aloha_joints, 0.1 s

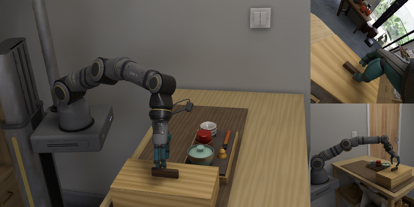R joints 32 57 -30 36 -3 69 58, 467 -459 142, 4 5 -100, -20 -98 -5, 34, tips 13 16 105, 17 62 105, 4 62 105. Torso joints 516. Base. Camera 576 -1406 767, -12 90 -42, 99 9 -8
[0.551, 1.001, -0.518, 0.632, -0.047, 1.207, 1.021, 0.42, 0.013, 0.016, 0.105, 0.017, 0.062, 0.105, 0.004, 0.062, 0.105, 0.516, 0.000, 0.000, 0.000]

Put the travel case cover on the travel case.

[0.557, 1.006, -0.517, 0.641, -0.046, 1.191, 1.019, 0.42, 0.013, 0.017, 0.104, 0.017, 0.062, 0.105, 0.004, 0.062, 0.105, 0.516, 0.000, 0.000, 0.000]
